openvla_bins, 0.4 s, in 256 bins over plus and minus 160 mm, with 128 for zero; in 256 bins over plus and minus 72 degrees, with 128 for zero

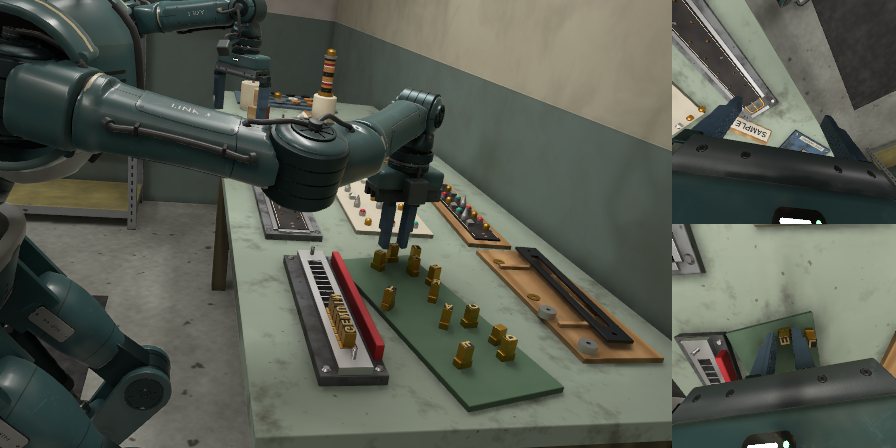R 92 26 947, -14 92 36, 91 -2 41, 22. L -209 -247 1276, -15 92 36, -82 -32 47, 110. Base. Camera 1201, 14 -92 -36

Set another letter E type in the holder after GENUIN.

127 134 130 128 128 128 52 128 128 128 128 128 128 255 128 128 128
